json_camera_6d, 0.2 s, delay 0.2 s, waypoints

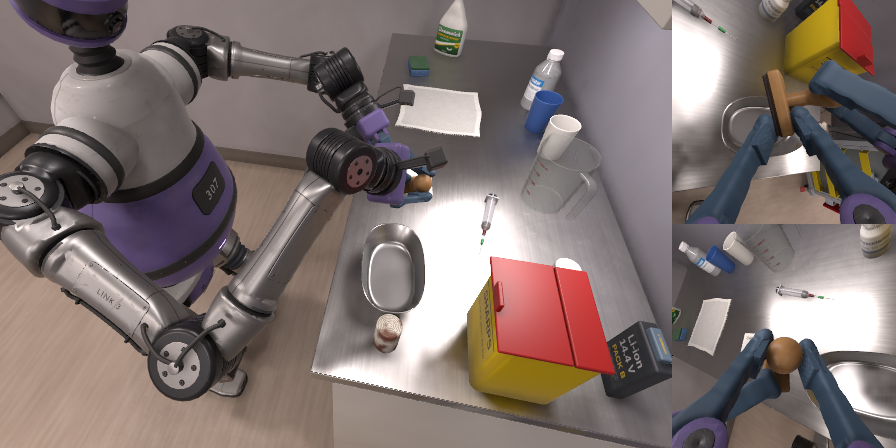R 147 -68 610, 67 6 74, -13 99 4, 24. L 114 -84 654, 52 85 11, 12 6 -99, 16. Camera 639, 0 -64 -77
{"right": {"position": [0.147, -0.068, 0.610], "rotation": [0.729, 0.127, -0.672, -0.131, 0.990, 0.045], "gripper": 0.024}, "left": {"position": [0.114, -0.084, 0.654], "rotation": [0.846, -0.528, 0.073, 0.122, 0.059, -0.991], "gripper": 0.016}}

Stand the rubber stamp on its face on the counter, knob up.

{"right": {"position": [0.147, -0.068, 0.610], "rotation": [0.729, 0.127, -0.673, -0.132, 0.990, 0.044], "gripper": 0.000}, "left": {"position": [0.114, -0.084, 0.654], "rotation": [0.845, -0.531, 0.069, 0.122, 0.066, -0.990], "gripper": 0.036}}
